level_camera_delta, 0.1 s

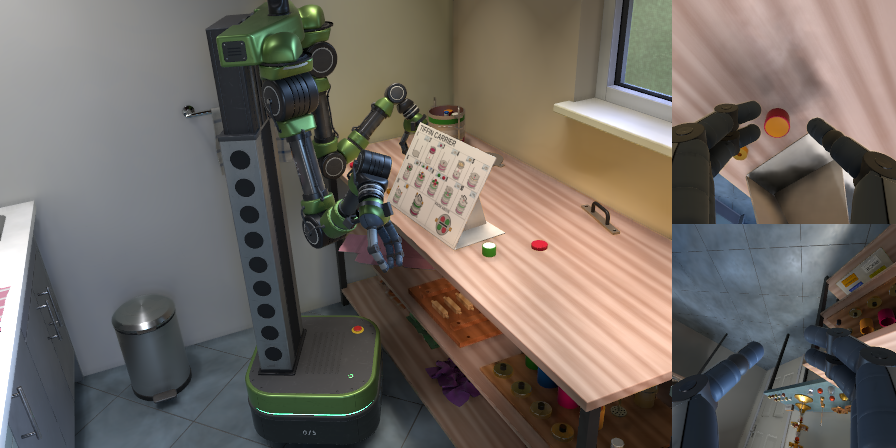R 52 748 1251, 22 87 -45, 46 31 83, 36, tips 0 -27 145, 12 26 147, -12 26 147. L 220 867 2221, 0 100 0, 93 0 -36, 41, tips 0 30 145, 12 -28 147, -12 -28 146. Base. Camera 1762, -4 45 89, 100 9 0

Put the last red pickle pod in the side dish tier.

R500500500500500500501t500500500i500500500m500500500 L481527460500502500499t500499500i500500500m500500500 B500500500
